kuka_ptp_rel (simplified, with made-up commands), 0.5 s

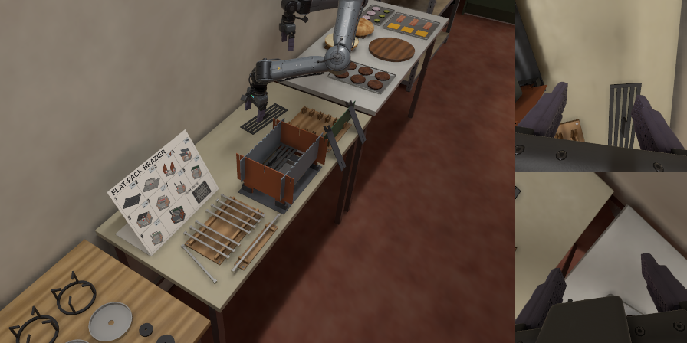R joints -24 7 -16 120 -6 -96 3, 275 -161 233, 0 0 -100, 34 -94 0, 94. L joints 3 43 -11 85 -67 -40 -60, 414 397 186, 16 -8 -98, 65 -74 17, 78. Torso joints 772. Base. Camera 288 2019 1389, 5 -72 -69, -100 -7 0

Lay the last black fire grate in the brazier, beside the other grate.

R: PTP_REL {A1 0.01, A2 -0.01, A3 0.03, A4 0.05, A5 0.00, A6 -0.06, A7 -0.03}
L: PTP_REL {A1 -0.15, A2 -17.72, A3 2.23, A4 -4.59, A5 6.03, A6 -18.30, A7 33.65}
